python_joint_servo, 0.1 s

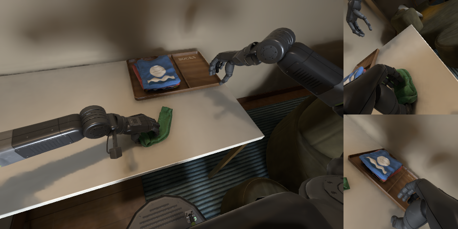R joints 51 74 -37 110 73 -60 21, 503 -318 954, 8 9 -99, 97 21 10, 43, tips 15 18 124, 21 76 125, 4 76 125, -13 76 122, -28 79 109. L joints 76 34 -94 111 70 -38 -1, 393 -1 803, 3 -15 -99, -19 97 -15, 53, tips 15 -13 125, 21 -81 125, 4 -81 125, -13 -81 121, -28 -83 109. Torso joints 242. Base. Head -17 49. Camera 109 16 1325, 56 -22 -80, -30 -95 5
right.servo_j([0.889, 1.284, -0.653, 1.914, 1.279, -1.054, 0.365])
right.gripper.move(0.043)
right.move_thumb(0.015, 0.018, 0.124)
right.move_index(0.021, 0.076, 0.125)
right.move_middle(0.004, 0.076, 0.125)
right.move_ring(-0.013, 0.076, 0.122)
right.move_little(-0.028, 0.079, 0.109)
left.servo_j([1.328, 0.601, -1.633, 1.935, 1.230, -0.669, -0.024])
left.gripper.move(0.053)
left.move_thumb(0.015, -0.013, 0.125)
left.move_index(0.021, -0.081, 0.125)
left.move_middle(0.004, -0.081, 0.125)
left.move_ring(-0.013, -0.081, 0.121)
left.move_little(-0.028, -0.083, 0.109)
torso.move(0.242)
base.move(0.000, 0.000, 0.000)
head.move(-0.301, 0.851)

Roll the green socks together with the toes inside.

right.servo_j([0.887, 1.285, -0.653, 1.913, 1.279, -1.051, 0.366])
right.move_index(0.021, 0.075, 0.125)
right.move_little(-0.028, 0.078, 0.109)
left.servo_j([1.328, 0.595, -1.632, 1.929, 1.238, -0.666, -0.028])
left.gripper.move(0.057)
left.move_thumb(0.015, -0.011, 0.125)
left.move_index(0.021, -0.082, 0.125)
left.move_middle(0.004, -0.083, 0.125)
left.move_ring(-0.013, -0.083, 0.121)
left.move_little(-0.028, -0.085, 0.109)
